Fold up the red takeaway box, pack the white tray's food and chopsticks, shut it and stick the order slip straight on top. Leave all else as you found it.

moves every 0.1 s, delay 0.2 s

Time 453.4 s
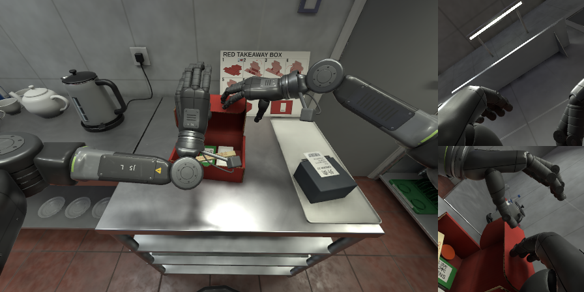C544 R516569359466587537409459512096t515488623i520597626m504606625r487607622l472604602e608555289 L491548354513500599500600500084t515503624i521404625m504403625r488403621l473404607e408557297 E497536

Ri500495501 L503508523e508503504
L502512517e508504503
L501511507
R499499499501500500500i500496501
R499493499499502500500
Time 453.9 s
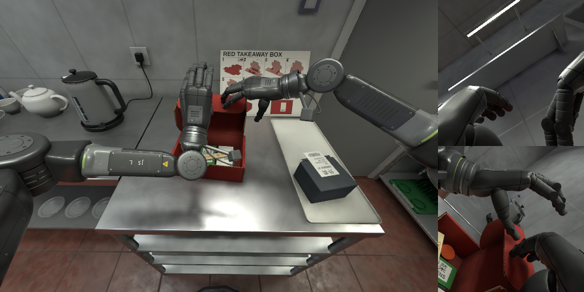C544 R516568359466587537409459512096t515488623i521597626m504606625r487607622l472604602e608555289 L492550360512500599500600500084t515503624i521404625m504403625r488403621l473404607e411558298 E497536

R499482498496504500500
R498475500490510502500i500499500 Lt500502500
R496478503482518504500i500509498 L499500499
R496485509477522505500i500512497e490477507 Lt500504499
R498491515478521504500e486478509
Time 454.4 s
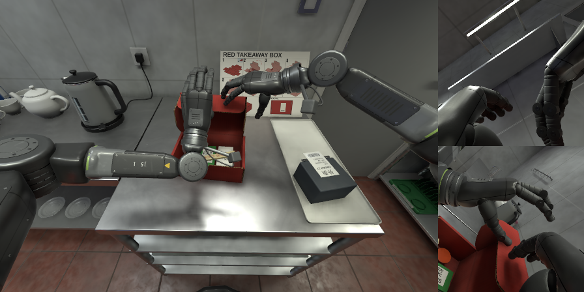C544 R516565359467588535410459517096t515488623i521593627m504606625r487607622l472604602e608552289 L492552362513500599500600500081t515500625i521404625m504403625r488403621l473404607e411559298 E497536

R501498523484515503500i500504499 Lt500506499
R502507531492508501500
R502520527i500501500 Lt500506499
R501528514 Lt500506499
R500527499
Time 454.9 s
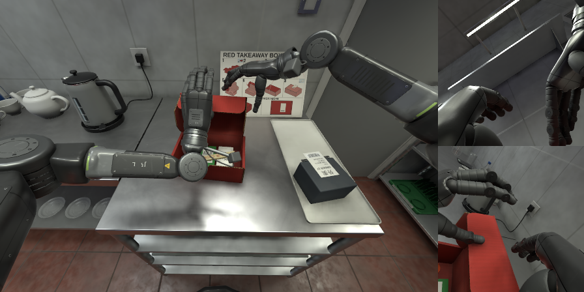C544 R516561368469594515424466556096t515488623i521606624m504606625r487607622l472604602e601545294 L492552362513500599500600500082t515501625i521404625m504403625r488403621l473404607e411559298 E497536

R499518489 Lt500507499
R498507488
R498503492i501500500
hold
R499502498i502498501
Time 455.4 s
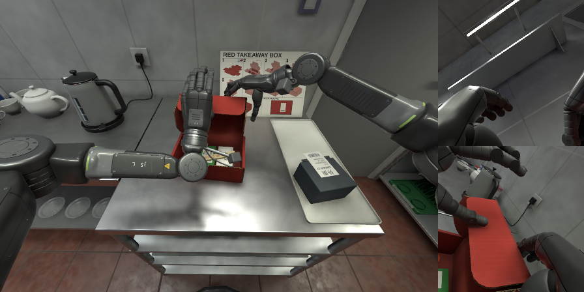C544 R516571369469594515425466556096t515488623i520607624m504606625r487607622l472604602e602550294 L493552361513500599500600500084t515503625i521404625m504403625r488403621l473404607e411559298 E497536

hold
Ri502498501
hold
Ri502497501 Lt500504498
hold
Ri502497501
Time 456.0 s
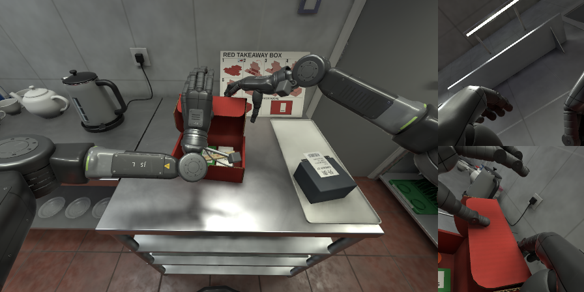C544 R516572369468594515425466556096t515488623i521607624m504606625r487607622l472604602e602550294 L493552361513500599500600500085t515504625i521404625m504403625r488403621l473404607e411559298 E497536

hold
Lt500504500
hold
hold
Lt501503500
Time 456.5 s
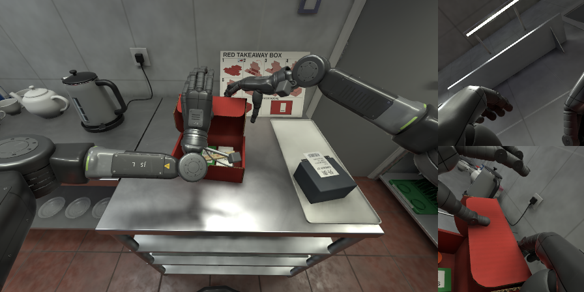C544 R516572369469594515425466556096t515488623i521606624m504606625r487607622l472604602e602550294 L492552361513500599500600500085t515503624i521404625m504403625r488403621l473404607e411559298 E497536

hold
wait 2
R499499494500494500500i501498500 L498503491505499499500t500504499
R499498490501490500500 L497506482508499499500
R499498491501492500500i500499500 L497505484507499499500
R499497495501496500500i500497501e500498500 L498502492
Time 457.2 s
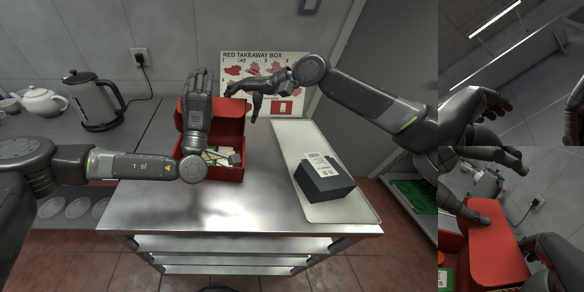C544 R516572367468594513422466553096t515488623i522604624m504606625r487607622l472604602e602551294 L492553359512497599501600503083t516502625i521404625m504403625r488403621l473404607e411560298 E497536

R499498494501495499500i499498501 L498504490504500499500t499506499
R500498491501492499500 L497510484507500499500t499507499e503507501
R500499488502492498500i500501500 L497515484507500500500
R500500488502494498500i500503499 L498518487504500500500
R498499489502496498500i500503499 L499518492t499510498
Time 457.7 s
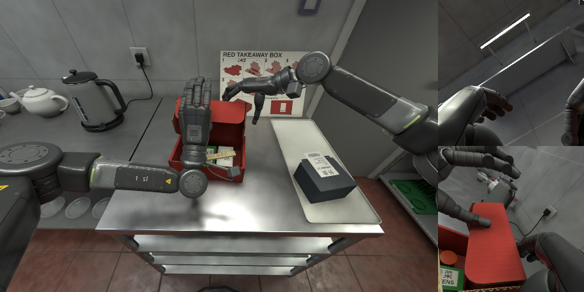C544 R516571364467594511416466543096t515488623i521602625m504606625r487607622l472604602e603551293 L491555353512487598502599513081t516500625i521404625m504403625r488403621l473404607e411564298 E497536

R498500490i500502499 L499516496499500500500t499510498
R498500489501499499500i501502500 L499514500497500500500t499509498
R498501488501499498500 L499513501497500500500t499508498
R497502485502498498500 L499513502496500501500
R497504483502498497500 L499513501495500501500
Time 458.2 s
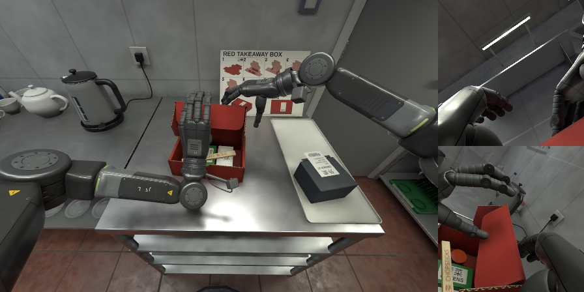C544 R516572359469594512414467538096t515488623i520607624m504606625r487607622l472604602e604552292 L491563350512487598502599513085t515504624i521404625m504403625r488403621l473404607e412568297 E497536

R497505482502498497500i502499500 L498509497493500501500t500503499e498499499
R498505484502498497500i502498500 L498505493490500501500t500501499
R498505485502498498500 L498503490488500501500t500499500
R497506485502498498500 L498504488486500501500t500498500
R497507484502498497500i503496502e506498495 L498506488485500502500t500497501
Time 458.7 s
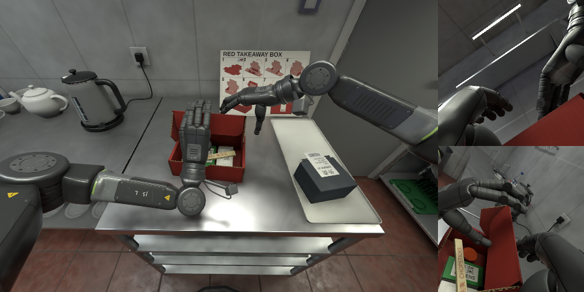C544 R515574352473595515411469535096t515488623i520608623m504606625r487607622l472604602e608551289 L491569349512500599500600500090t514509623i521404625m504403625r488403621l473404607e410569296 E497536

R498509485502498497500i503494502e504497496 L498507488485500502500t501496501
R498510485503498497500i503492503 L498509490485500502500t501495501
R498511485503498497500i502490503 L499510491484499502500t501494501e497497499
R498514485501498497500i501489503 L499512493483500502500t501494501e498498499
R499514486500498497500 L500511495484500502500e497496500
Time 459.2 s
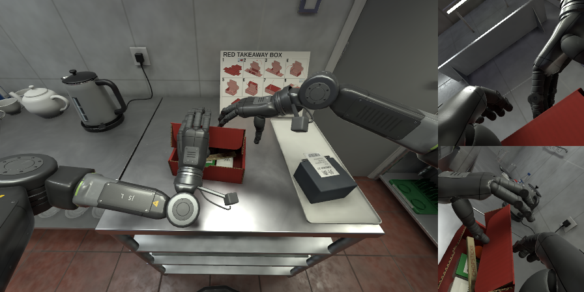C544 R514578345476595518409471531096t515488623i521605624m504606625r487607622l472604602e611551287 L490574344512527596497596473086t515505624i521404625m504403625r488403621l473404607e407569295 E497536

R499514488499498497500i501491502 L499511498484500502500t500495501e497496499
R499513489499498497500i501491502 L500511499485500501500e498496500
R499513491499498497500i500491502 L500510499488500501500
R499512492499498497500i500491502 L500510498492500501500t500496501
R500511494 L499508498496500501500
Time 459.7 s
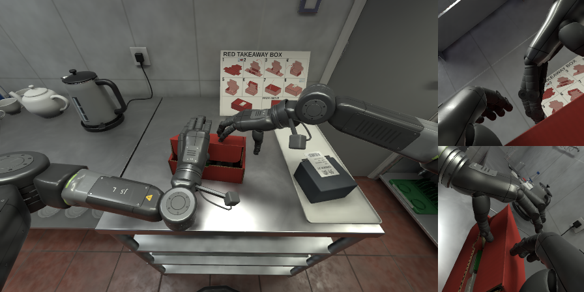C544 R514585339480596517407475529096t515488623i521598626m504606625r487607622l472604602e612552286 L490582342510553584494585448084t515503624i521404625m504403625r488403621l473404607e405567294 E497536

R500511494499499498500i501494501 L499508497
R500512495499499497500i501495501 L499506498
R500513495i501496501 L500501497t500495501
R499513495499499498500 L499488490
R499514496499499498500i501497500 L497475483e498488501
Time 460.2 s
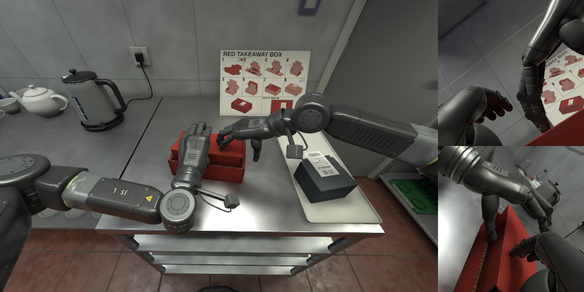C544 R514590337483597516406479527096t515488623i521596627m504606625r487607622l472604602e612554286 L490586341510558581493582443085t515504624i521404625m504403625r488403621l473404607e405568294 E497536

R499514496500499498500 L490465487t501494501e491479498
R500514496i501499500 L484461497t500498500e483475494
R500512497i500497501 L480459506t500503499e477474489
R499510498i500496501 L479459509e476474486
R499508499i500497501 L485473506
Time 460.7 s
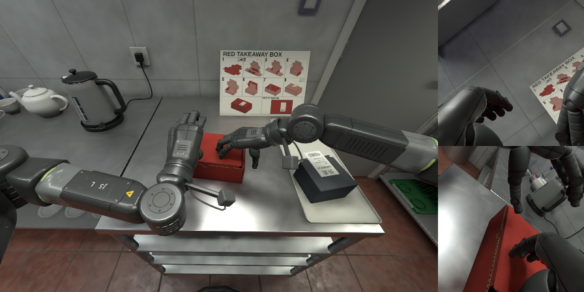C544 R513597335484598515406481526096t515488623i521596626m504606625r487607622l472604602e612556286 L486575336509557581493582443080t515499625i521404625m504403625r488403621l473404607e402562293 E497536

R500509499i500499500
Ri500501500 L499498500t500501500
R500503500
R499495500i501500500 L500499500
R499484500i501500499
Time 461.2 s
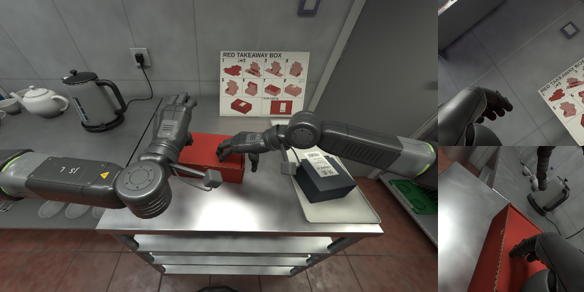C544 R513601335483597516406480526096t515488623i521597627m504606625r487607622l472604602e612558286 L481564340510557581493582443084t515503624i521404625m504403625r488403621l473404607e395555290 E497536

R499471499i501501499
R499463499i500507498e499482502
R499462498i500509498
R500467499
R500479499
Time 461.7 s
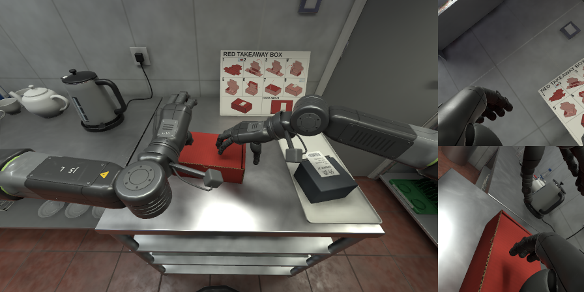C544 R513589335484598515405481526096t515488623i522600625m504606625r487607622l472604602e612553285 L481563339510557581493582443084t515503624i521404625m504403625r488403621l473404607e395555289 E497536

R500492499
hold
hold
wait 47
R499507510498497502500 L482498494492508504500t500496500i500503500m500504500r500504500l499503501
R498515521496493504500 L464498489484515509500t500490500i500509500m500509500r500510500l499508503e441477446
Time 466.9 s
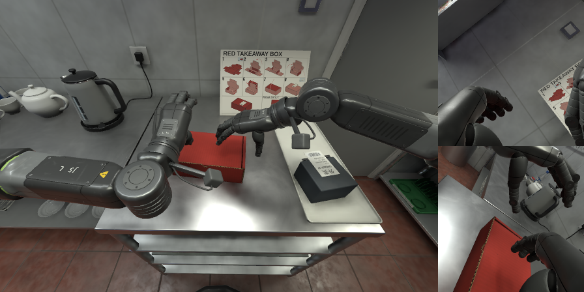C544 R513583335485598515405481526096t515488623i522605624m504606625r487607622l472604602e612550286 L481563339510557581493582443084t515503624i521404625m504403625r488403621l473404607e395555289 E497536

R496520526495491505500 L451496484480520511500t500488500i500512500m500512500r499513500l499512502e434472425
R496519525495491505500 L454497482480521511500t500488500i500511500m500512500r499513500l500511500e446476424
R497519520496493504500 L461498479481520510500t500489500i500512500m500512500r500513500l500508499e460483432
R498518514498496503500 L468500478482519509500t500489500i500512500m500512500r500512500l500509499e475487446
R497516508499498502500 L473502477482518509500t500490500i500512500m500512500r500512500l500512500
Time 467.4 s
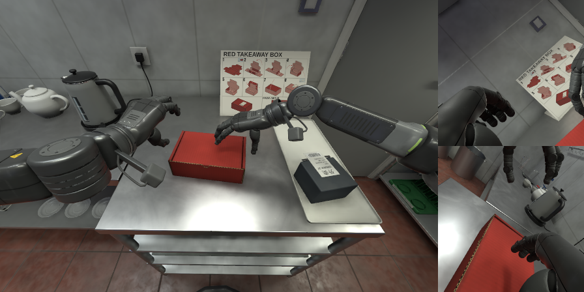C544 R513590344478597507404477517096t515488623i522605624m504606625r487607622l472604602e607557291 L466565334516577562468564430059t515491624i521416625m504416625r487416621l473418610e374546266 E497536

R497515504 L474503476482518509500t500491500i500512500m500512500r500511500l500507500
R496516501 L475505475482519509500t500490500i500506500m500505500r500504500l500505500
R496514500 L473507474480520510500t500497500i500504500m500504500r500503500l500503500
R496511500 L474508473480521511500t500496500m500502500
R493506499 L483505480486515508500t500498499i500503499m500501500l500501500
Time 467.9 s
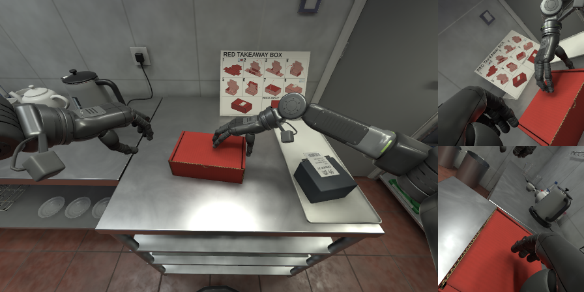C544 R511599348474597503404474514096t515488623i522605624m504606625r487607622l472604602e603563293 L451567322517594530437534430026t515475624i521434626m504434625r487434621l473431609e365543246 E497536

R488503499 Lt501491498i500505498m500502499
R479501499t501502501 L499500497498502501500t500499500i500501500m500501500
R472501500m501499501e481496513 Lt500496499i500502500m500501500
R466501499t501503501 Lt500492498i500504499m500502499
R465500499m501498501 Lt500502501i500498501m500500501
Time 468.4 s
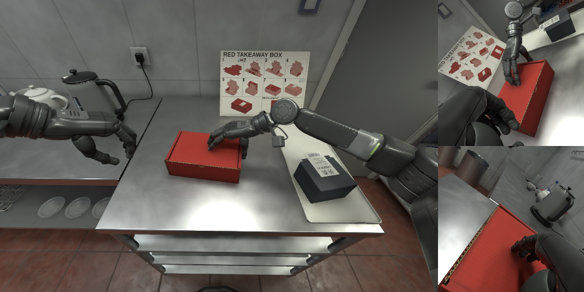C544 R505601349474596504405474514096t515486622i522605624m503607625r487607622l472604602e599565295 L444570314511599509422515440016t516468623i521438624m504436625r487435621l473433609e364543244 E497536

R465500499t500503501m501497501 Li500496501m500499501
R465501499
R465501499
R467501499m500496501e473495511
R475501499t500503500
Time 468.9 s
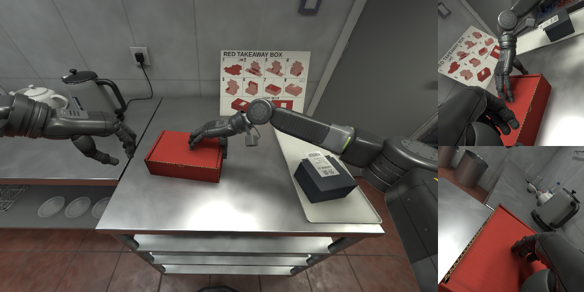C544 R489601349474596504405474514096t516487623i522605624m504608625r487607622l472604602e588563302 L444570314511599509421514440019t515470624i521436625m504436626r487435621l473433609e364543244 E497536

R483500498t499504501
R494496498m501495501
R502489498t499504501
R506477499t500505501
R506465498m500501499
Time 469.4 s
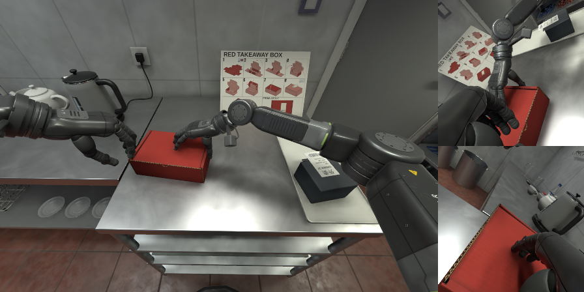C544 R478601349474596504405474514096t515488623i522605624m504607625r487607622l472604602e580562305 L444570314511599509421514440020t515470625i521436625m504436626r487435621l473433609e365543244 E497536

R505459498m499503499
R505459498t500498500e500478501
R504473499t500496499
R502488499t500496499
R501498499
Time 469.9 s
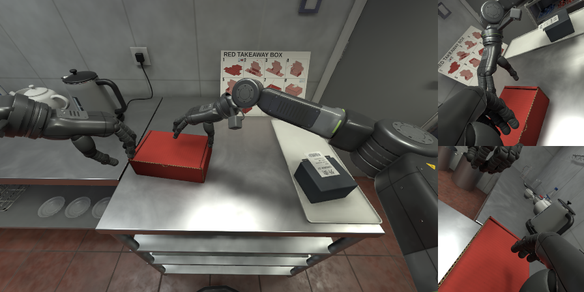C544 R480588349474597504404474514096t515492624i522605624m504605625r487607622l472604602e581554305 L444570314511599509421514440020t515470625i521436625m504436626r487435621l473433609e365543244 E497536

hold
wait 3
R502499499 L503499499
hold
hold
hold
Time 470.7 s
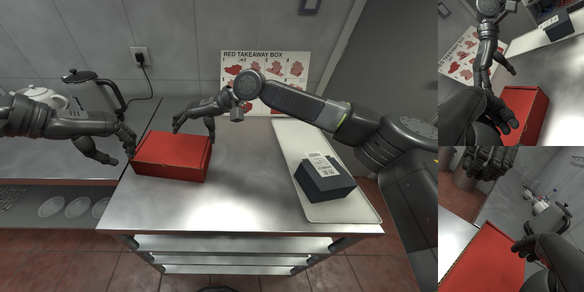C544 R481583349474597504404474514096t515488623i522605624m504606625r487607622l472604602e581553305 L444570314511599509422514440020t515470625i521436625m504436626r487435621l473433609e365543244 E497536

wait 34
Ri499501500m500496500
Ri497501500m500477497r500484501l500495503
Ri495500500m501450480r501455492l502471507
Ri495499500m502446457r502438463l506442492
Rm502467458r502454447l507442462
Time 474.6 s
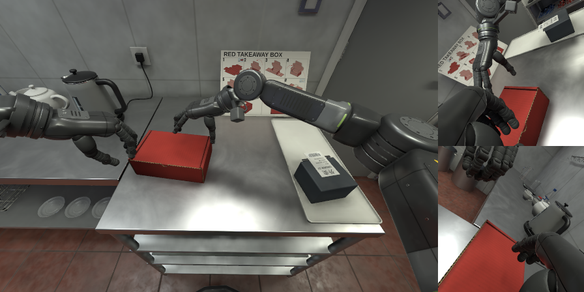C544 R481583349474597504404474514095t515488623i519606624m504589623r487595623l472601604e582553305 L444570314511599509421514440020t515470625i521436625m504436626r487435621l473433609e365543244 E497536

Rm501489475r501483457l503468454
Rm500497492r501498480l501494470
Rm500499495
Rr500500498l501500498
Rl501500498
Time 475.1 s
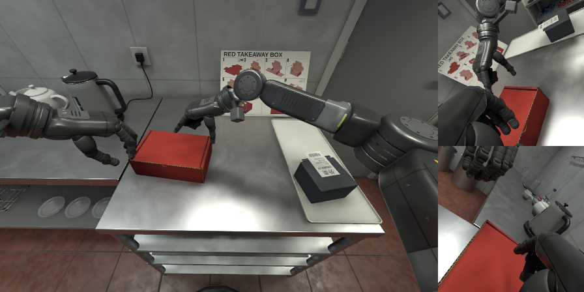C544 R481583349474597504404474514072t515488623i515606624m506544578r490540568l478538563e582553305 L444570314511599509421514440020t515470625i521436625m504436626r487435621l473433609e365543244 E497536

hold
R502499499t500504501i500499500l500501497
R515497500502507502500t500512502i500494502
R533493501504515505500t500517501i500489501
R547490502506521507500t500514501i500485501
R551490501506522507500t500511500i500489500e552488470
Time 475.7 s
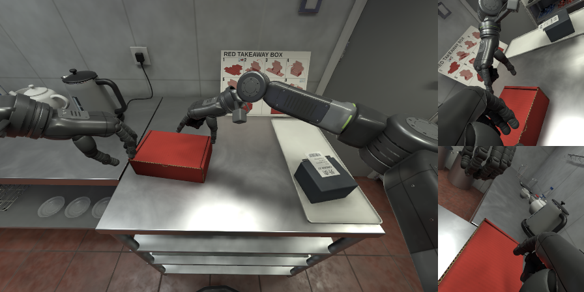C544 R482583349474596505405474517066t515493624i515604624m506544575r490540566l479539560e584552304 L444570314511599509421514440020t515470625i521436625m504436626r487435621l473433609e365543244 E497536

R549490501506522507500t500512500i500490500
R548489502506523507500t500514500i500488500
R547490502506523507500t500512500i500489500
R547490502506522508500t500509500i500489500
R548491502506522508500t500498500i500498500
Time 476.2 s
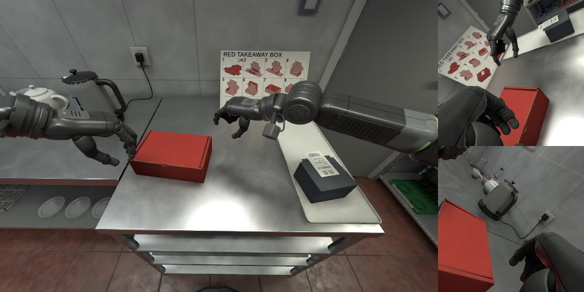C544 R508578351469591528423458549030t515517625i515580626m506544575r490540566l479539559e608548290 L444570314511599509421514440020t515470625i521436625m504436626r487435621l473433609e364543244 E497536

R548490502506523507500t501509498i501488498m500500498r500500498l500500499
R548490502506523507500t500502500i499496500m500500499r501500500l501500500
R547490502506523507500t500503500i499496500
R546490503506523507500t500506499i500494499r500500501
R546490503506523507500t500499500i500499500m500500501
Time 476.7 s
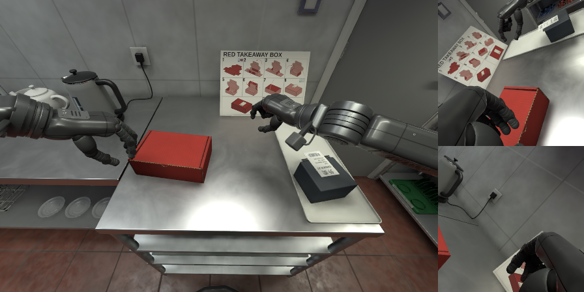C544 R531573353472583549453444568017t516525624i515569625m506544573r490540566l479539559e622554273 L444570314511599509421514440020t515470625i521436625m504436626r487435621l473433609e364543244 E497536

R534493502505516505500t500504499i500495499
R517496500503508502500t499498501i499502501
hold
hold
Rt500499500
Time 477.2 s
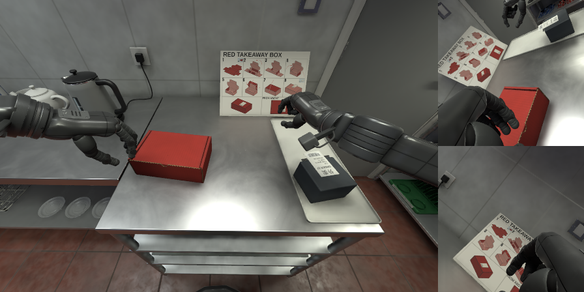C544 R547570355480576561477435573014t515527624i515567625m506544574r490540566l479539559e628558263 L444570314511599509421514440020t515470625i521436625m504436626r487435621l473433609e364543245 E497536

hold
hold
R499499499
hold
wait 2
B500501499
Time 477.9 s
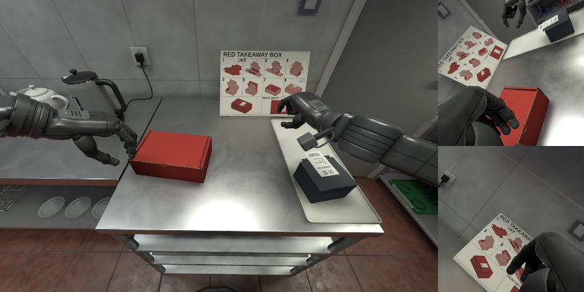C544 R547570355481577561477436573016t515525624i515568626m506544574r490540566l479539559e628558264 L444570314511599509421514440020t515470625i521436625m504436626r487435621l473433609e364543245 E497536

B499507496
B499518492
B498529487
B497540482
R496498499 B497549477
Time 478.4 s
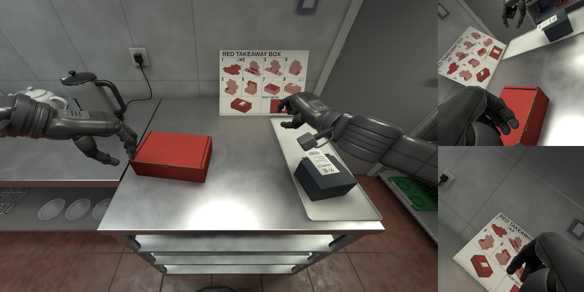C544 R547570355480576561477436573016t515525624i515568626m506544574r490540566l479539559e627558264 L444569314511599509421514440020t515470625i521436625m504436626r487435621l473433609e364543244 E497536

B497556474
B497561471
B497563470
B497564470
B496563471
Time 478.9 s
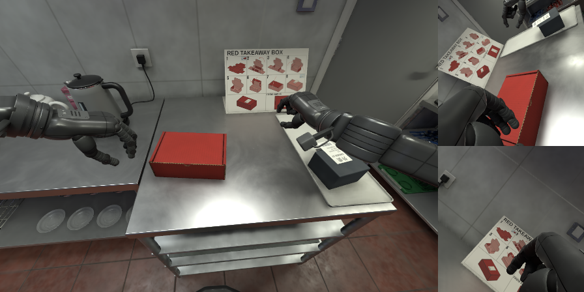C544 R547570355481576561477436573016t515525624i515568626m506544574r490540566l479539559e630558266 L444570314511599509421514440020t515470625i521436625m504436626r487435621l473433609e367543243 E497536

B497561471
B497556474
B497548478
B497539482
B498530486
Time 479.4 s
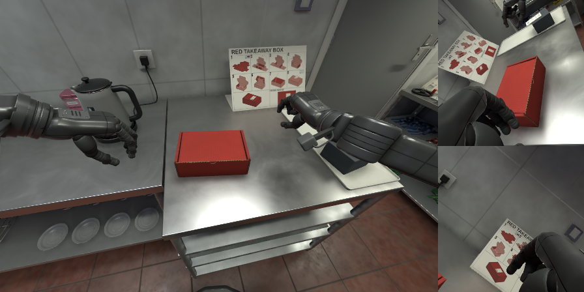C544 R547570355481577561476436573016t515525624i515568626m506544574r490540566l479539559e631558265 L444570314511599509421514440020t515470625i521436625m504436626r487435621l473433609e368543244 E497536

B499519491
B500508496
hold
hold
hold
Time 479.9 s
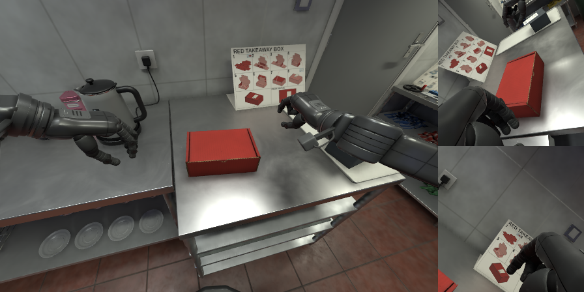C544 R548570355481577561477436573016t515525624i515568626m506544574r490540566l479539559e629558263 L445570314511599509421514440020t515470625i521436625m504436626r487435621l473433609e365543245 E497536

hold
hold
hold
hold
hold
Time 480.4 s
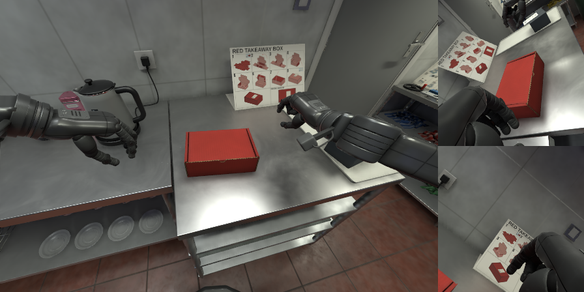C544 R547570355481577561477436573016t515525624i515568626m506544574r490540566l479539559e628558264 L444570314511599509421514440020t515470625i521436625m504436626r487435621l473433609e365543245 E497536

E491500
E468503
E440506
E422508
E425508
